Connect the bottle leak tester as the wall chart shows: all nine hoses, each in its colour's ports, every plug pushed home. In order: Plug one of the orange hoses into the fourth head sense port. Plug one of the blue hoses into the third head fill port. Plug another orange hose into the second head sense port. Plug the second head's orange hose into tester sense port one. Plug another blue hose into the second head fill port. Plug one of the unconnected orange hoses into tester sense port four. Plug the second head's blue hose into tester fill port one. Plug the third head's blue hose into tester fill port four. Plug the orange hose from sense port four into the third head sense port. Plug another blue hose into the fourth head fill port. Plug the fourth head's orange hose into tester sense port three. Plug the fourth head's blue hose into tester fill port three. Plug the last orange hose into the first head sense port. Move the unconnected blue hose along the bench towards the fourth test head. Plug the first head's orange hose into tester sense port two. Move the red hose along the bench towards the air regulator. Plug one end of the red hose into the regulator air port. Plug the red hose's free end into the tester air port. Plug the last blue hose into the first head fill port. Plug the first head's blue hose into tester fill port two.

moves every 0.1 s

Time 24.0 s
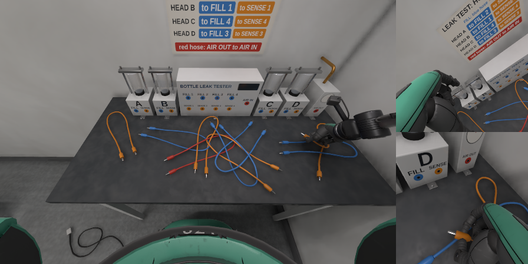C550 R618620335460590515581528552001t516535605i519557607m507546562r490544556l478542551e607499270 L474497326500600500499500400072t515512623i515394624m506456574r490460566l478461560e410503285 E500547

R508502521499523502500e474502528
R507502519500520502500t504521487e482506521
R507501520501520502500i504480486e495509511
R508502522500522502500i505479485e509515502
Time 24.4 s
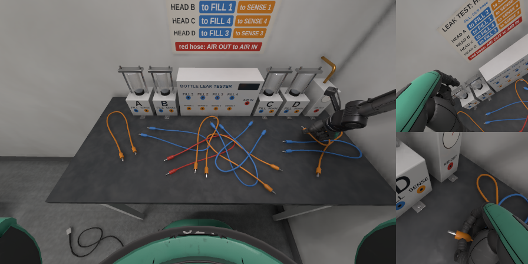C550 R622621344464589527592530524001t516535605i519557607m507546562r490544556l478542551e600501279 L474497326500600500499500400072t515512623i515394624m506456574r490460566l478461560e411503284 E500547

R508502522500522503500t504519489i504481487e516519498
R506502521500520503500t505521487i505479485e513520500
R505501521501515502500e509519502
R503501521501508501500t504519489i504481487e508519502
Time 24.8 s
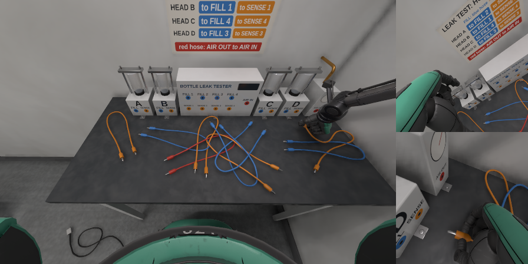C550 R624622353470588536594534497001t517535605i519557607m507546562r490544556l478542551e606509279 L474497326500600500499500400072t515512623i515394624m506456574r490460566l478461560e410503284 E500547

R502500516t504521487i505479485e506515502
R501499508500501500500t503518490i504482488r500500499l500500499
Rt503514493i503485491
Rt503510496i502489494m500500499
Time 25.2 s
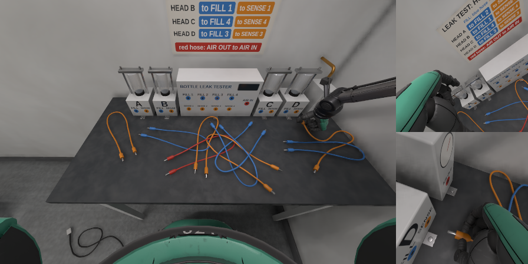C550 R625622358470588537594534494001t516535605i519557608m507546562r490544555l478542550e607513280 L474498326500600500499500400072t515512623i515394624m506456574r490460566l478461560e410503284 E500547

Rt503509496
Rm500499500
Rl500500501
hold
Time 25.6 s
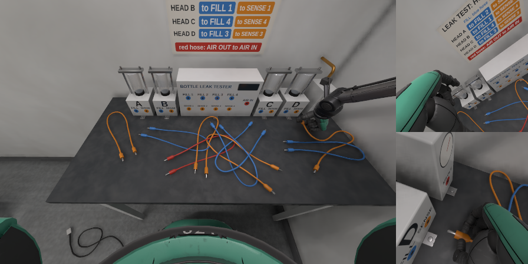C550 R625622358470588537594534494002t517534606i518557608m507545562r490544555l478542550e607513280 L474498326500600500499500400072t515512623i515394624m506456574r490460566l478461560e410503284 E500547

R500499500
hold
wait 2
R501500507499500500500e503508500
R501500513498499500500e505515501
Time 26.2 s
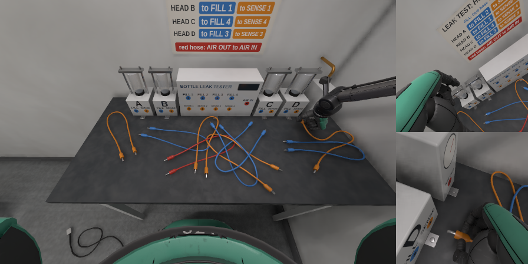C550 R625622360470588536594534494002t517534606i519557608m507545562r490544555l478542551e608515280 L474498326500600500499500400072t515512623i515394624m506456574r490460566l478461560e410503285 E500547

R502500515497499500500
R502500515497499500500
R501499513
R500499510
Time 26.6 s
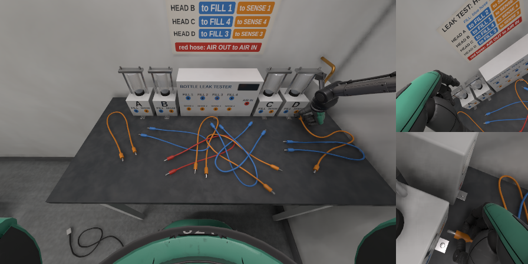C550 R626622365470589533594534494002t517534606i519557608m507545562r490544555l478542551e607520282 L474498326500600500499500400072t515512623i515394624m506456574r490460566l478461560e410503284 E500547

R500499508
R500500507
R500500506e494502507
R500500505e491499508
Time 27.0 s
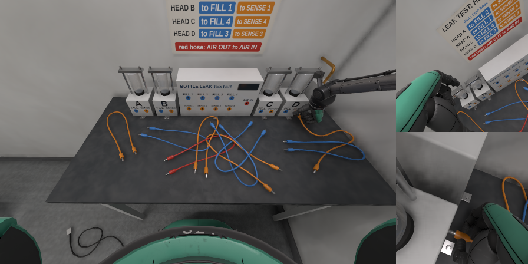C550 R626622368470589533594534494002t517534606i519557608m507545562r490544555l478542551e605522284 L474497326500600500499500400072t515512623i515394624m506456574r490460566l478461560e410503285 E500547

R500499504e493499506
Re497499502
R500499501t502513494i503487492m500500501l501500500
Rt502515492i503485490
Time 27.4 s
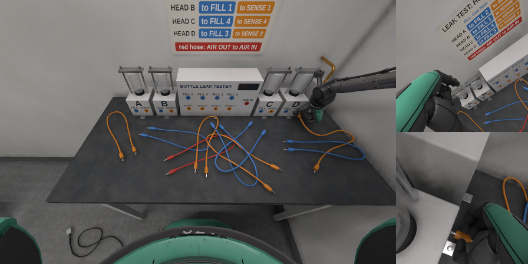C550 R626622369470589533594534494002t517534606i518557608m507545562r490544555l478542551e603522286 L474497326500600500499500400072t515512623i515394624m506456574r490460566l478461560e410503285 E500547

Rt503518489i504482487
R500499503t504520488i505481486
R499499505501500500500t504522487i505479484e494498503
R498499506e488496508
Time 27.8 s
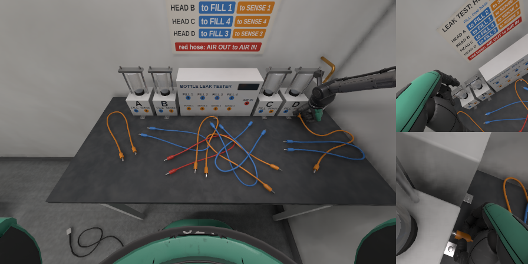C550 R626622370470589534594534494001t516535605i519557607m507545563r490544555l478542551e602522287 L474497326500600500499500400072t515512623i515394624m506456574r490460566l478461560e410503285 E500547

R498498508e486497509
R498498507e488498508
R498497507501499500500e491498506
R498496507e495499503
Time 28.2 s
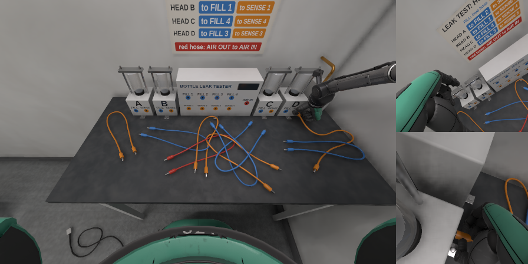C550 R626622371470589534594534494000t515536605i518557607m507545563r490544555l478542551e598520290 L474497326500600500499500400072t515512623i515394624m506456574r490460566l478461560e410503285 E500547

R497496507e498500502
R497496507e498502501
Re499500501
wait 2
R497496502
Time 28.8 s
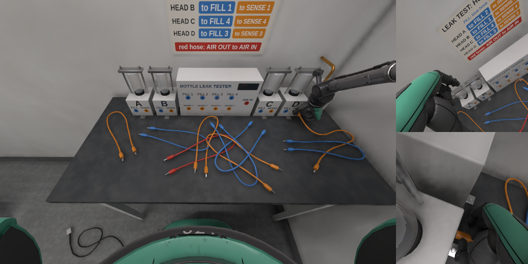C550 R626622371470589534594534494000t515536605i518557607m507545563r490544555l478542551e597520290 L474497326500600500499500400072t515512623i515394624m506456574r490460566l478461560e410503285 E500547

R497497497e504493495
R497497491e508491492
R498497486e510490490
R498498483501499499500e509489490
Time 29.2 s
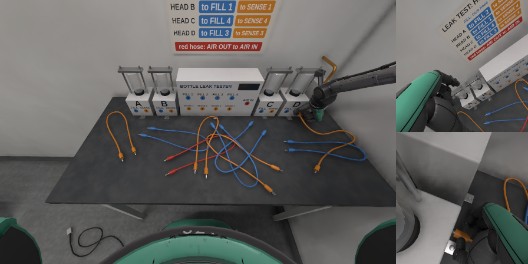C551 R625621368469589535594534495000t519536606i518558608m507545563r490544555l478542551e600517286 L474498326500600499499499400072t515512623i515394624m506456574r490460566l478461560e410503283 E500547

R497499480502499499500e507489492
R497497486504498500500t502519488i505480485e505490493
R497501490t502517490i504481487e504493493
R499502495501499500500t502514492i504484489m500501499
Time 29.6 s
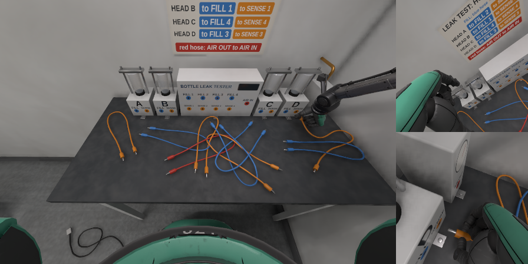C550 R625621363469588537594534498000t518536605i519556607m507545563r490544555l478542551e603513285 L474497326500600500499500400072t515512623i515394624m506456574r490460566l478461560e411504285 E500547

Rt501509497i502489493l500500499
Rt501507498i502490494
hold
Rl500500501
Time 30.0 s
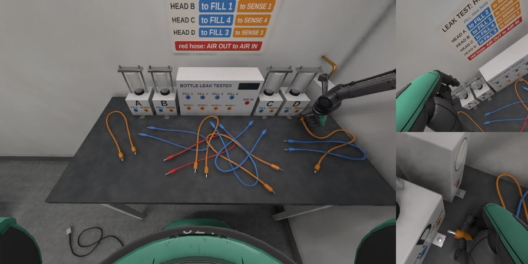C551 R624621362469588537594534499000t517536605i519556607m507546562r490544555l478542550e603512283 L474497326500600500499500400072t515512623i515394624m506456574r490460566l478461560e410503284 E500547

hold
hold
R501501504497502500500
R502501506495503500500
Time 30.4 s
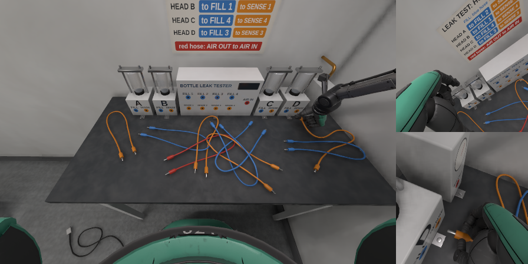C551 R624621362470588536594533497001t517535606i519556607m507546562r490544555l477542551e603513284 L474497326500600500499500400072t515512623i515394624m506456574r490460566l478461560e410503284 E500547

R502502506494504500500e503514502
R502501505495504500500t502510495m500499501l501500500e502512502
R501501503496503500500e502510501
R500501502497501500500
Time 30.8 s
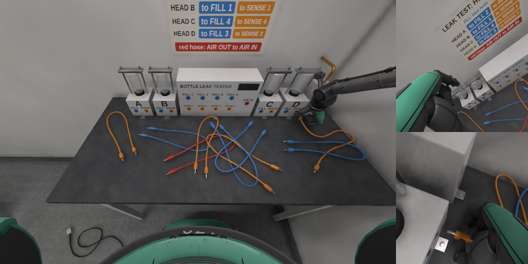C550 R625622365471591531594533490002t517534606i519556607m507545563r490544555l478542551e603519285 L474497326500600500499500400072t515512623i515394624m506456574r490460566l478461560e410503284 E500547

R501501501
hold
hold
R499500500500501500500
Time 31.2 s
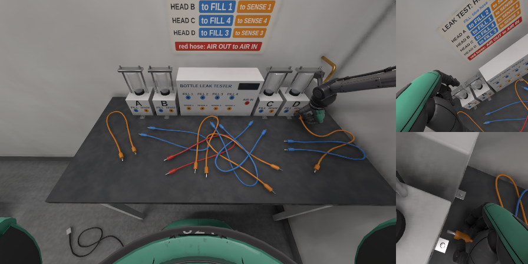C550 R625622365471591530594533489002t517534606i519557607m507545563r490544555l478542551e604520285 L474497326500600500499500400072t515512623i515394624m506456574r490460566l478461560e410503284 E500547

hold
R500499500
hold
R501499502500499500500
R502498505500498500500
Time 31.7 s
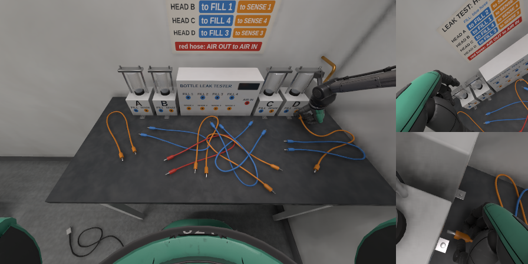C550 R625622365471591530594533489002t517534606i519557607m507545563r490544555l478542551e603520285 L474497326500600500499500400072t515512623i515394624m506456574r490460566l478461560e410503284 E500547

R502498507500498500500
R501499506e494502506
R500500505500499500500e491499506
R500499504e490498507
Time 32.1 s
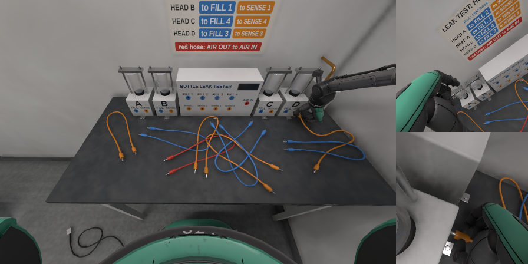C550 R626622368471591529594533491002t517534606i519557607m507545563r490544555l478542551e601521287 L474497326500600500499500400072t515512623i515394624m506456574r490460566l478461560e410503284 E500547

hold
hold
Rt502513493i502488492
Rt502511495i502490494
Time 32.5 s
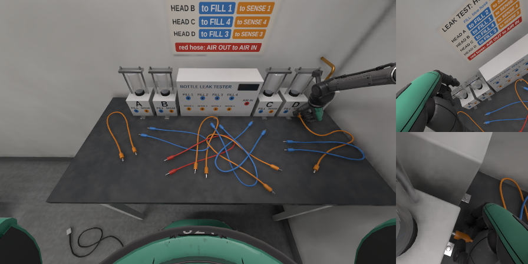C550 R626622368471591529594533491002t517534606i520557608m507545563r490544555l478542551e600521288 L474498326500600500499500400072t515512623i515394624m506456574r490460566l478461560e410503285 E500547

Rt502513493i501488492
R499499503503500500500t502515492i500486491
R499499504505500500500t502512494i502488493m500501499
R499499505505500500500
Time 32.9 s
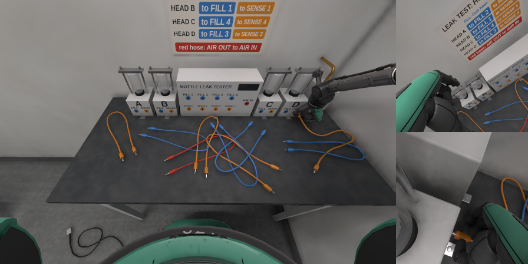C550 R626622369471590532594533492002t516534606i520557607m507545563r490544555l478542551e600521288 L474498326500600500499500400072t515512623i515394624m506456574r490460566l478461560e410503285 E500547

R498498507t503515492i502486491
R497498508t503517490i500484488
R497498508t504519489i502482487m500499501e491500506
R497497508502499500500t505521487i504480486e490498506
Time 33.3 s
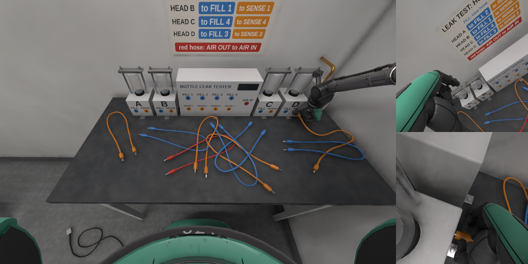C550 R626622371471589534594534492001t516535605i519557607m507545562r490544555l478542551e598521289 L474497326500600500499500400072t515512623i515394624m506456574r490460566l478461560e410503285 E500547

R497496508t505522486i504480485e494498504
R497496507i505480486e498500501
Rt505522487e499501501
hold
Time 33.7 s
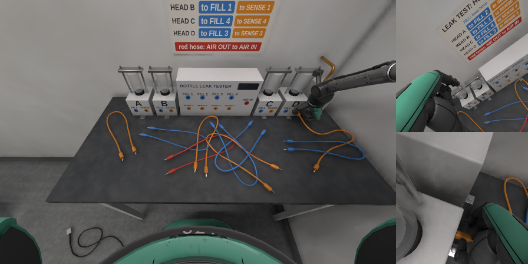C550 R626622371471589535594534493001t516535605i519557607m507545563r490544555l478542551e597520290 L474497326500600500499500400072t515512623i515394624m506456574r490460566l478461560e410503285 E500547

hold
hold
R497496502
R497496496e504492495
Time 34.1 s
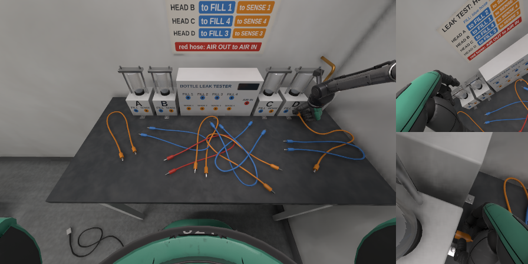C550 R625621370470589535594534493000t517536606i518557608m507545563r490544555l478542551e597519289 L474497326500600500499500400072t515512623i515394624m506456574r490460566l478461560e410503285 E500547

R498497491500500499500e508492493
R498498486i505478484e510491490
R498497483501499500500e510489489
R498500480502498500500e509491491
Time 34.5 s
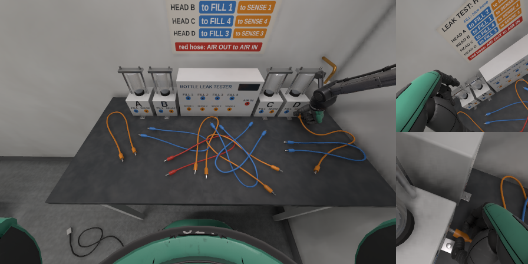C551 R625622366471589535594533494000t520536606i519557608m507545563r490544555l478542551e601517285 L474498326500600499499499400072t515512623i515394624m506456574r490460566l478461560e410503284 E500547

R498498483502498500500e506490492
R497499490502498500500e505494494
R499503495t501517489i504481487m500501499
Rt500513492i503485490m500501498r500500499l500501499
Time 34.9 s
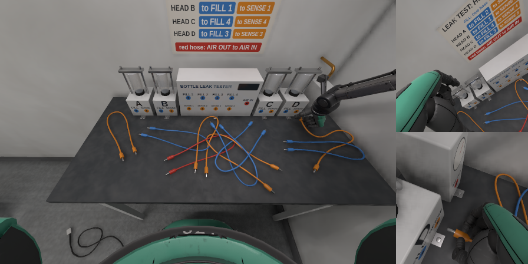C550 R624622362470588537594533497001t520536606i519557608m507545562r490544555l478542551e603514283 L474497326500600500499500400072t515512623i515394624m506456574r490460566l478461560e410503285 E500547

Rt499509495i502489494
hold
Rm500500501l500499501
hold
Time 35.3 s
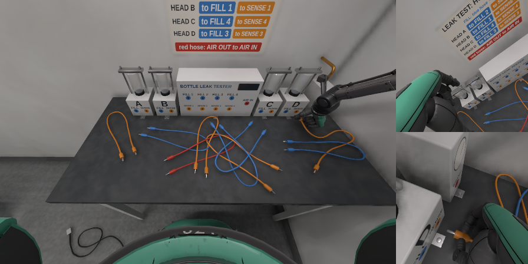C550 R624622362470588537594533497002t518535606i518557608m507546562r490544555l477542550e603514283 L474497326500600500499500400072t515512623i515394624m506456574r490460566l478461560e410503285 E500547

R500500499
R500500499
Rt502510495r500500501l501500500
hold
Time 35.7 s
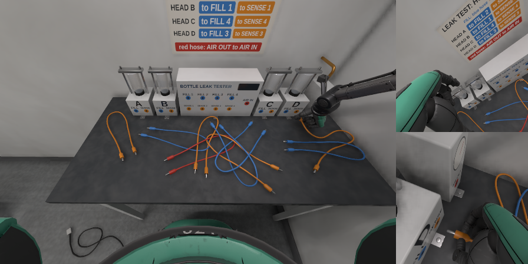C550 R624622362470588537594533497002t519534606i518557608m507546562r490544555l478542551e603513283 L474498326500600500499500400072t515512623i515394624m506456574r490460566l478461560e410503284 E500547

hold
hold
R501499499 B500500501
R503499495 B501500503
R507500490500501500500 B503500507
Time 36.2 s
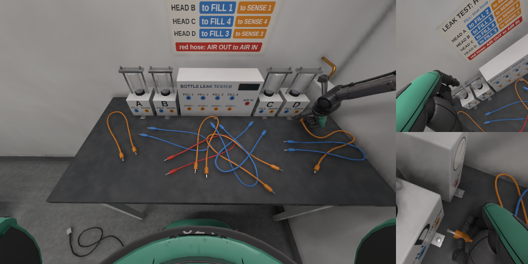C550 R625622361470588537594533497002t519534606i518557608m507546562r490544556l478542551e604513283 L474497326500600500499500400072t515512623i515394624m506456574r490460566l478461560e410503285 E500547

R510500486500502500500 B505500511
R513500482500503500500 B506500514
R516500478500504500500 B507500516
R518499475500504501500 B508500519
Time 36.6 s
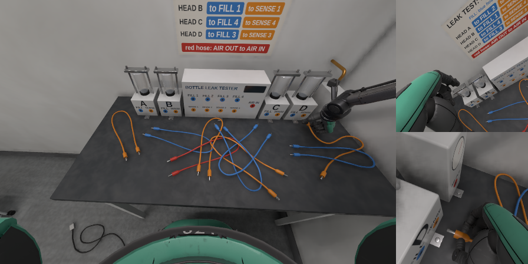C550 R630622353471588538594533494002t519534606i518557608m507546562r490544556l478542551e606510279 L474498326500600500499500400072t515512623i515394624m506456574r490460566l478461560e410503284 E500547

R519499472500504500500e506490489 B509500521
R519500470499504500500e504489489 B510500522
R518499470499505500500t501511495i502489493e505490488 B510500522
R517500471500505500500t502512495e505491488 B509500521
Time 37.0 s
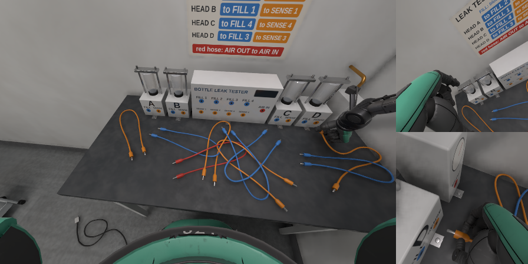C550 R637621343473588540593534489002t519534606i518557608m507546562r490544556l478542551e609506275 L474497326500600500499500400072t515512623i515394624m506456574r490460566l478461560e410503284 E500547

R515500473500504500500t501510496i502490494e503491490 B509501519
R513500475500503500500e502493493 B508501517
R511499479500503500500e501494495 B506500515
R508499484 B505499512
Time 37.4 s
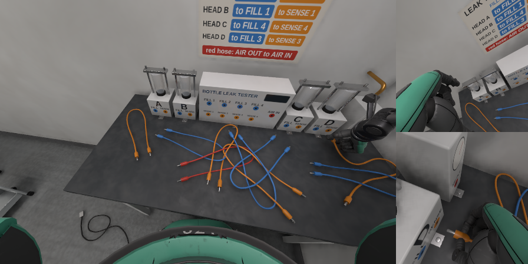C550 R644622331476588541593534483002t519534606i518557608m507546562r490544556l478542551e610502271 L474497326500600500499500400072t515512623i515394624m506456574r490460566l478461560e410503284 E500547

R506500489499501500500 B504500508
R503501494499501500500
hold
hold
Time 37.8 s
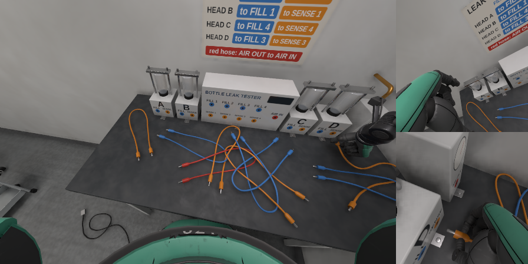C550 R646622327476588541592534481002t519534606i518557608m507546562r490544556l478542551e610502269 L474498326500600499499499400072t515512623i515394624m506456574r490460566l478461560e410503284 E500547

R500499499
Rt502511495
hold
hold
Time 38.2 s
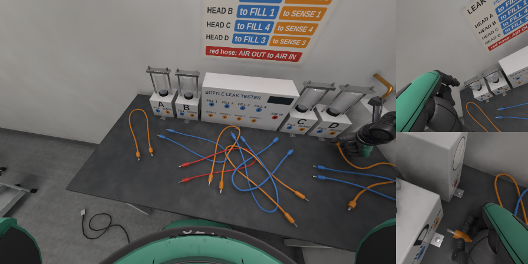C550 R646622328476588541592534481002t519534606i518557608m507546562r490544556l478542551e610502270 L474498326500600500499500400072t515512623i515394624m506456574r490460566l478461560e410503284 E500547

hold
R503500505499499500500
R505500510498498500500
R505500511498498501500
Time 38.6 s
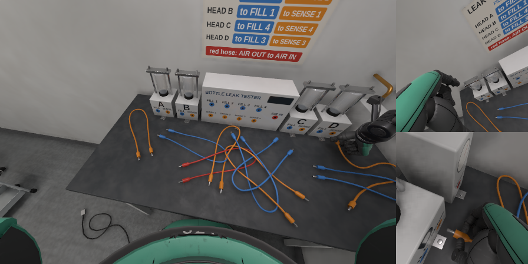C550 R647622330476589539593533482002t520534606i518557608m507546562r490544556l478542551e612504269 L474498326500600500499500400072t515512623i515394624m506456574r490460566l478461560e410503285 E500547

R504500509498499501500
R503500507499499500500
R501499506
R501499506
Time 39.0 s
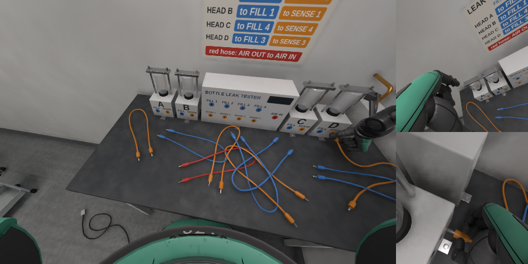C550 R648622333475589537593534483002t520534606i518557608m507546562r490544556l478542551e615507267 L474498326500600500499500400072t515512623i515394624m506456574r490460566l478461560e410503284 E500547

R501499505
R500500503
hold
Rt502513494i502488492
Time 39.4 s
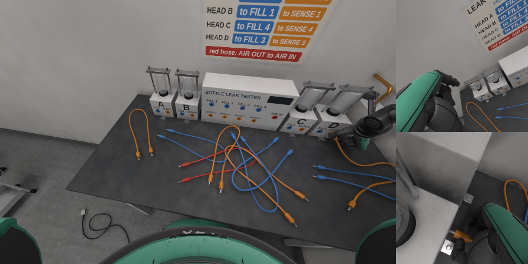C550 R648622334475589538593534483002t519534606i518557608m507546562r490544556l478542551e615508268 L474498326500600500499500400072t515512623i515394624m506456574r490460566l478461560e410503285 E500547

Rt502515492i503486490m500499501
Rt503518490i501482487
R499498504t502520488i498479484
R500498505t504522486i503479484
